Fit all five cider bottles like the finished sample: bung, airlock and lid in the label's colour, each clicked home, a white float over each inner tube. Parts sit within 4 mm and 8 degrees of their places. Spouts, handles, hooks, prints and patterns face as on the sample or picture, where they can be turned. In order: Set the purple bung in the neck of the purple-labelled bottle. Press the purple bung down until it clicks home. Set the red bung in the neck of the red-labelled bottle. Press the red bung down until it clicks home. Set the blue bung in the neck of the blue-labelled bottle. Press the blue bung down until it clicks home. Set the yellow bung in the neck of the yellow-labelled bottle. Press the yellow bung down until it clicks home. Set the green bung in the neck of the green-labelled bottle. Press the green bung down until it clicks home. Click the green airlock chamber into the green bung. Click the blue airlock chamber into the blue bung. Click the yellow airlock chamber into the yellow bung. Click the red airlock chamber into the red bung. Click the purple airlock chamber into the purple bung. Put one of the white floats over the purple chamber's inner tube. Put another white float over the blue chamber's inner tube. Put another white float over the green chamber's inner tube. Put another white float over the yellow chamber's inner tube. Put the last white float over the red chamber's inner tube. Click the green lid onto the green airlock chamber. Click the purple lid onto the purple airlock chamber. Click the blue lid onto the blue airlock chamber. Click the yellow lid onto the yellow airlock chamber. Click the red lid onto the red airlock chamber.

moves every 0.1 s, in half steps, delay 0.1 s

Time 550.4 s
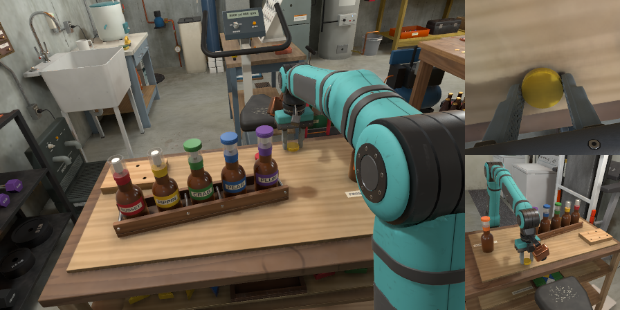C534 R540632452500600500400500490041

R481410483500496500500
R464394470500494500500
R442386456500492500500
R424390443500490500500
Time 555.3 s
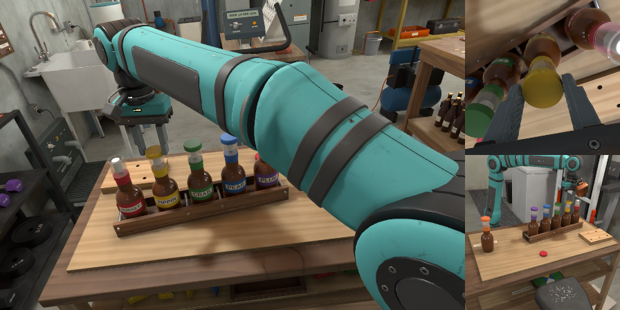C534 R450586386500600500400500508041

R500534498
R500536498
R500534498
R500524498498500498500
R500512500
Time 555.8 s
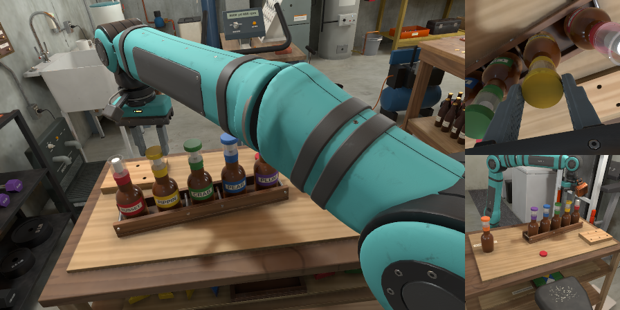C534 R450586386499600501400499508041

R500502498
R500496498
R500494498
hold
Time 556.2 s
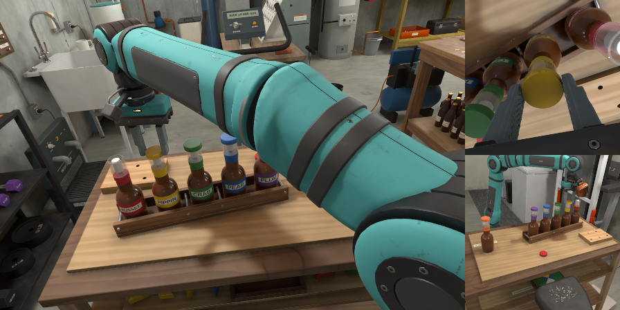C534 R450586386500600500400500508041

hold
hold
R503494496502500500513
hold
hold
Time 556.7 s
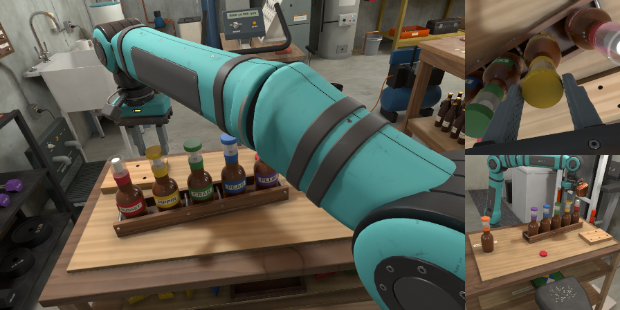C534 R450586386501600500400501508053

R502496498
R502488498
R502474498
R504456501
R511440506
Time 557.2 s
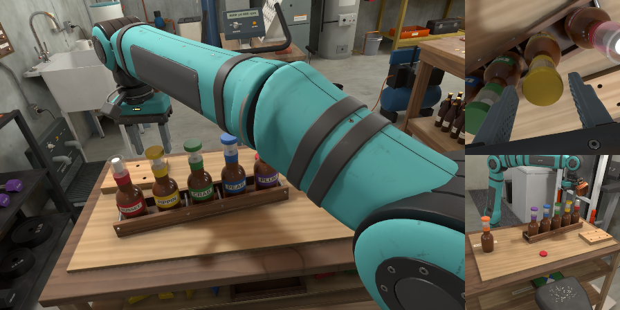C534 R450585386501600500400501508054

R527442521500498502500
R552454541
R575482563500496500504
R593510576500496500500
